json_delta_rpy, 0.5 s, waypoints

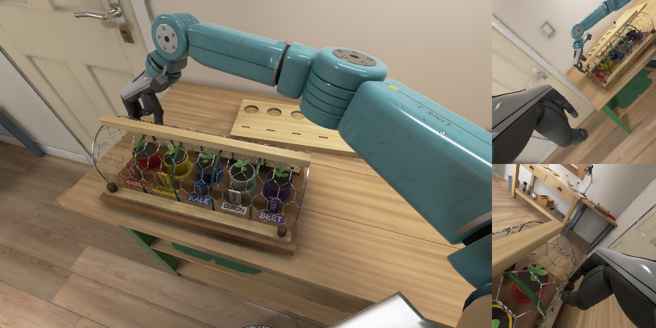R 642 56 74, -12 9 -99, 58 82 0, 10, tips 15 29 124, 15 63 126, 7 45 64. L 448 382 238, 0 0 -100, -77 64 0, 15, tips 15 -25 124, 15 -68 125, 6 -43 74. Base. Head -20 50. Camera 202 -26 400, 60 -22 -77, -34 -94 0

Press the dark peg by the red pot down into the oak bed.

{"right": {"position": {"x": 0.0, "y": 0.1, "z": 8.2}, "rotation": {"roll": -0.6, "pitch": -0.3, "yaw": 0.0}, "grip": 0.16, "thumb": {"thumb_x": -0.8, "thumb_y": -3.7, "thumb_z": 0.0}, "index": {"index_x": 0.1, "index_y": 5.8, "index_z": -0.9}, "middle": {"middle_x": 0.0, "middle_y": -1.9, "middle_z": 7.6}}, "left": {"thumb": {"thumb_x": 0.2, "thumb_y": -0.1, "thumb_z": 0.0}, "index": {"index_x": 0.4, "index_y": 0.1, "index_z": 0.3}, "middle": {"middle_x": -0.1, "middle_y": 0.2, "middle_z": 0.1}}, "base": {"forward": -0.2, "left": -0.3, "turn_left": 0.0}, "head": {"pan": 1.1, "tilt": -0.3}}
